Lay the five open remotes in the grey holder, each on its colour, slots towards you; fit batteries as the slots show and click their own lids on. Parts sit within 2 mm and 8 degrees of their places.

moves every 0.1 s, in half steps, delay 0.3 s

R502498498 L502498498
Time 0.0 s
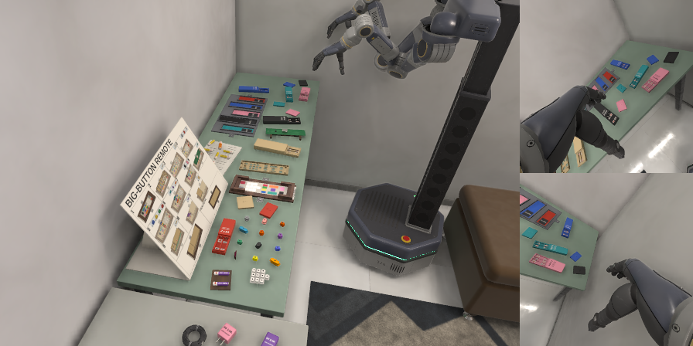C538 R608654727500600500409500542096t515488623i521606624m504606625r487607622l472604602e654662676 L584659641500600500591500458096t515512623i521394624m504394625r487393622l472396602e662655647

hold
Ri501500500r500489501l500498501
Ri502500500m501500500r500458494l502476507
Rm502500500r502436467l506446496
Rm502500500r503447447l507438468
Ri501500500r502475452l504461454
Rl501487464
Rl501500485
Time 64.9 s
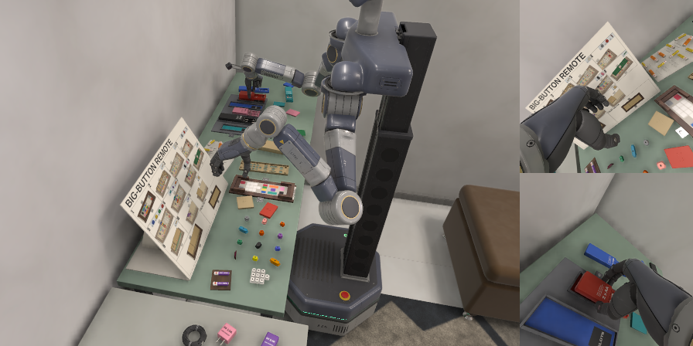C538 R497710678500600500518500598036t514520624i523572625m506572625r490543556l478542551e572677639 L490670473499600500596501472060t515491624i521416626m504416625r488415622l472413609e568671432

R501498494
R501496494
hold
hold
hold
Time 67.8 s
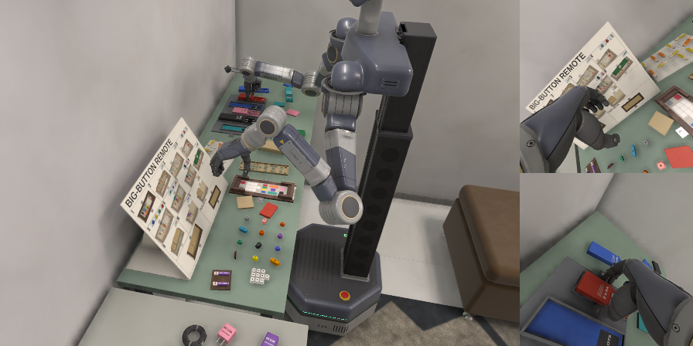C538 R496714679499600501520499598051t514513625i524579626m506580625r490541561l479539556e571677639 L490670473499600500596501472060t515491624i521416626m504416625r488415622l472413609e569671432

R503494496
R505486497l500500501
R505472497
R504462511500498498500
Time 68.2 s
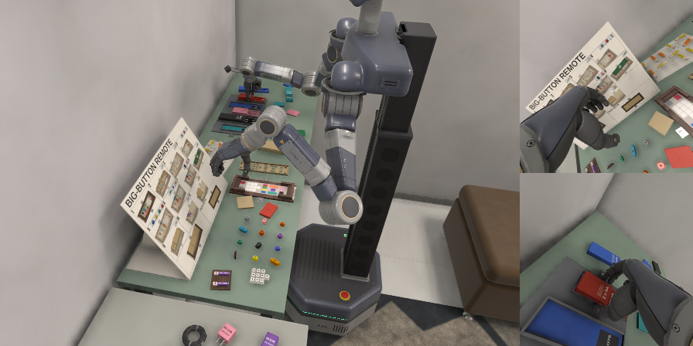C538 R496713679499600501520499598051t514513625i524579626m506580625r490540566l478539559e571676639 L490670473499600500596501472060t515491624i521416626m504416625r488415622l472413609e569671432

R506460537500492498500
R510468566500488500500t501502500i500499500m500499500
R511484585500484500500
R513500585500482500500e495464532
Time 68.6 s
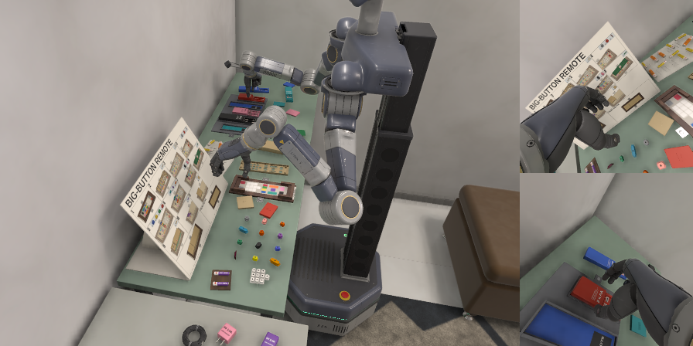C538 R497706683500600501517499599051t514513625i524579626m506580625r490540566l478539559e571674642 L490670473499600500596501472060t515491624i521416626m504416625r488415622l472413609e569671432

R513512575500484500500
R510520554500488500500
R506524527
R505520509
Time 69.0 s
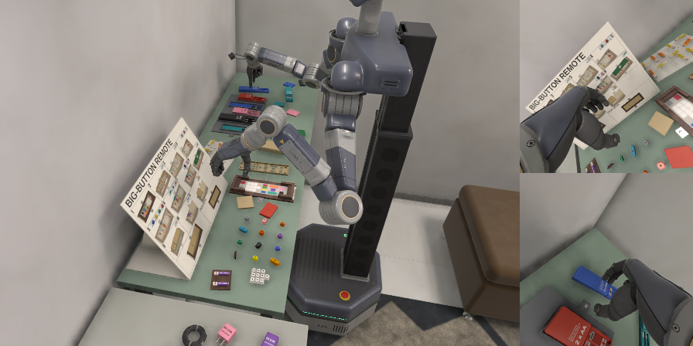C538 R499705702501600500505500600049t515515625i524579626m506579625r490540566l478539559e574669647 L490670473499600500596501472060t515491624i521416626m504416625r488415622l472413609e569671432

hold
hold
hold
R503514494
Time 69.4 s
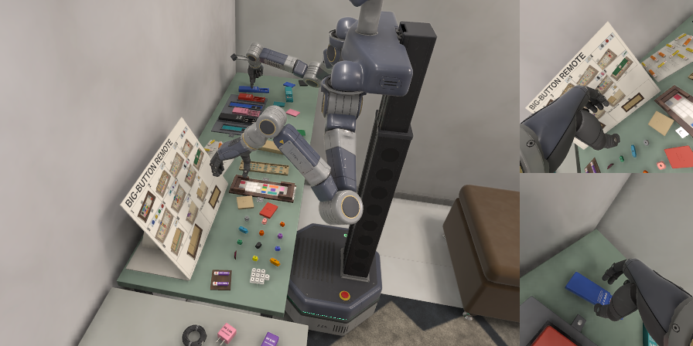C538 R499709706500600500503500600049t515515625i524579626m506579625r490540566l478539559e575669647 L490670473499600500596501472060t515491624i521416626m504416625r488415622l472413609e569671432

R503526494500498502500
R503528494
R505520497t500504500i500495500m500496500
R505512495t500505500i500494500m500495500
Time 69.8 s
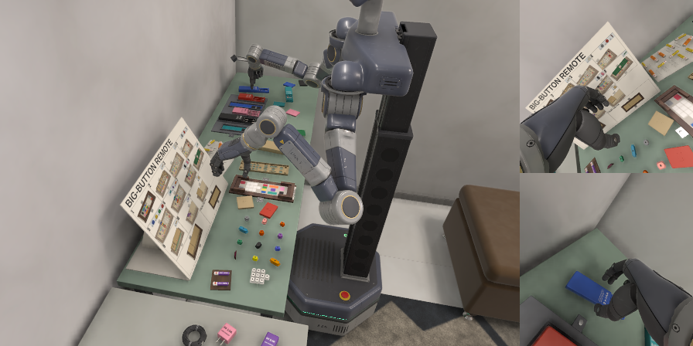C538 R499712706500600500502500600049t515515625i524579626m506579625r490540566l478539559e575670647 L490670473499600500596501472060t515491624i521416626m504416625r488415622l472413609e569671432

R505506495t500505500m500495500
R505502497t500505500i500494500m500495500
R507500497t500505500i500494500m500495500
Rt500500499i500499500m500495500
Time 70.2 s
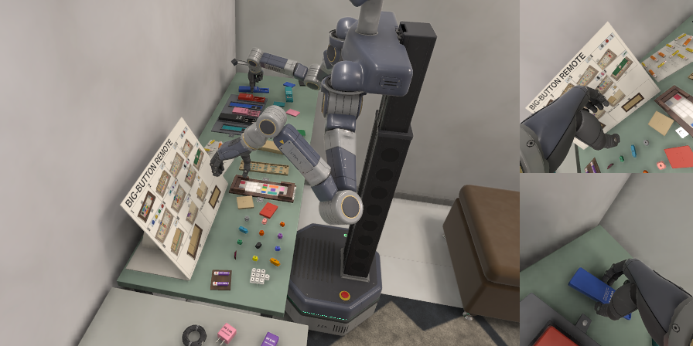C538 R499715706499600500502500600040t515519625i524573626m506574625r490540566l478539559e575672646 L490670473499600500596501472060t515491624i521416626m504416625r488415622l472413609e569671432

R505500497t500504499i500497499m500498499
Rt501512497i499495498m500496498r500500498l501500499
Rt501519496i499492498m500494498r500500497l501500497
Rt501520496i499492498m500493498
Rt501518496i499491498r500500497
